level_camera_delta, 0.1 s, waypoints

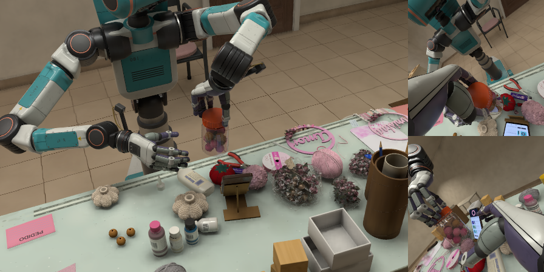R -122 703 932, 93 21 29, 31 -6 -95, 93, tips 15 -9 122, 21 102 119, 4 104 123, -13 104 120, -28 101 99. L -17 625 948, 1 100 -2, 56 -2 -83, 59, tips 15 -9 123, 22 -83 123, 4 -84 123, -12 -77 119, -28 -77 107. Camera 876, -5 59 81, 100 8 0

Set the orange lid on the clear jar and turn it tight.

R482499502485490523500t500500500i500500500m500500500l500500501 L516494497502465501485t501468491i499524497m502515497r500503500l500500500
